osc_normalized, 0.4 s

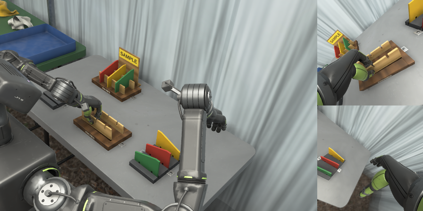R 446 -364 293, 0 0 -100, 100 0 0, 96, tips 15 -12 123, 21 106 124, 4 106 125, -13 107 122, -28 104 102. L 439 109 59, 8 -3 -100, -100 4 -8, 2, tips 15 -37 124, 23 -54 126, 6 -54 125, -10 -43 56, -22 -41 51. Base. Camera -253 -701 945, 65 47 -60, 64 -76 11

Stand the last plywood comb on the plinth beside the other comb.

[-0.001, 0.002, 0.001, 0.000, 0.000, 0.000, -1.00, 0.000, 0.000, 0.000, 0.000, 0.000, 0.000, 0.000, 0.000, 0.000, 0.000, 0.000, 0.000, 0.000, 0.000, 0.000, -0.004, 0.013, -0.028, 0.022, 0.003, 0.000, 1.00, 0.000, 0.000, 0.000, 0.000, 0.000, 0.000, 0.000, 0.000, 0.000, 0.000, 0.000, 0.000, 0.000, 0.000, 0.000, 0.000, 0.000, 0.000]
